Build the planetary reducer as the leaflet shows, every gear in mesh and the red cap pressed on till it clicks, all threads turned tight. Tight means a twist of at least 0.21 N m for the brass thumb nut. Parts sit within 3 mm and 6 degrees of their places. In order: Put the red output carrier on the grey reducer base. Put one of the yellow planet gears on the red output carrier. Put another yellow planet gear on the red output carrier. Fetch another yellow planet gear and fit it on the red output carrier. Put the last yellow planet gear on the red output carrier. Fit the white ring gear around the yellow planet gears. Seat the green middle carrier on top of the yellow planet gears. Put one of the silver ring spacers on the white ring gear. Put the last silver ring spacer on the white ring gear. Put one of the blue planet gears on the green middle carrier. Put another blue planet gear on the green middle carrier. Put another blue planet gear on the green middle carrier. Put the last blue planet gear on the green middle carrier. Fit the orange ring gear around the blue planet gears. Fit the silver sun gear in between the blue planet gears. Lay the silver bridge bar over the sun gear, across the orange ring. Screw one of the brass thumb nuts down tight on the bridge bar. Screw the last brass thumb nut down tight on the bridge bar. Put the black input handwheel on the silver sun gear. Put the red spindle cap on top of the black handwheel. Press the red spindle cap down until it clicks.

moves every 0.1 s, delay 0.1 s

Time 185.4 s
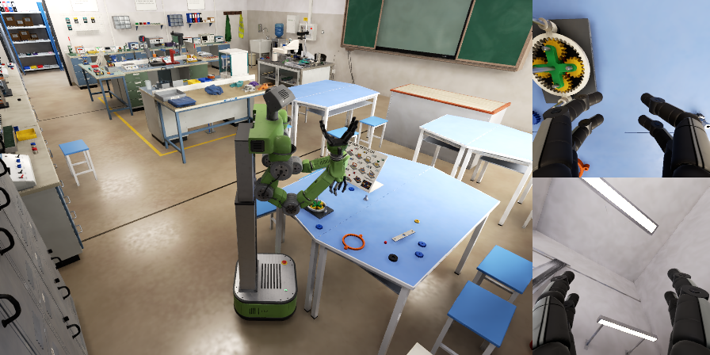C531 R581618558492401492401509493126t518426647i518574647m482574647r482426647e534737568 L623780666499600499584501555053t518535647i518466646m482466647r482534647e548731668

L523509529500533498500
L523509530500533498500
L523509530500534499500
L523509530500534499500
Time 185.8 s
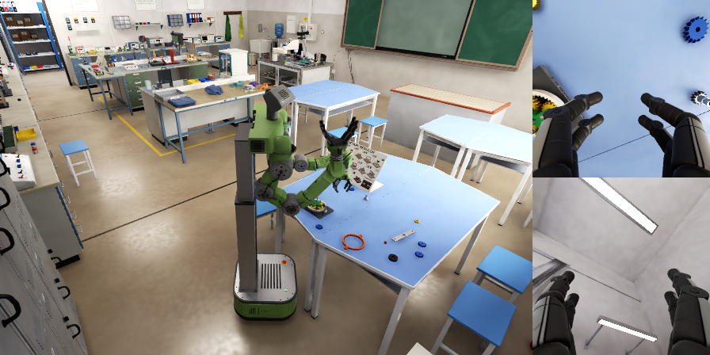C531 R581618558492401492401509493126t518426647i518574647m482574647r482426647e534737569 L633784679499600499600501510053t518535647i518466647m482466647r482534647e557728672

L524509530500533498500
L526510532501533498500
L527510534501533498500
L529511536500533499500
